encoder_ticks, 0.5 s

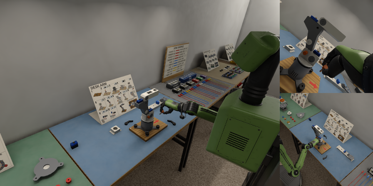R joints -14 41 127 -46 38, 494 -303 171, 54 -11 -84, 84 -2 54, 9, tips 14 33 124, 24 56 125, 6 57 125, -10 43 55. Torso joints 742. Base. Camera 76 626 826, 49 -74 -46, -81 -58 6
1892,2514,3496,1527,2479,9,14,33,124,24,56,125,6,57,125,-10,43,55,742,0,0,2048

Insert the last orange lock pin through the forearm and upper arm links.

1820,2383,3504,1925,2205,0,18,49,119,22,44,121,6,52,123,-10,42,56,742,0,0,2048
